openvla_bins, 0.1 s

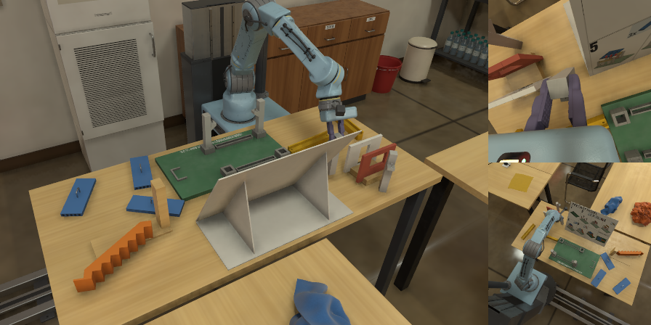R 270 -73 1187, 14 98 14, -95 17 -27, 21. Base. Camera 809, 2 -80 -60

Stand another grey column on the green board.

128 120 122 128 130 129 44 128 128 128
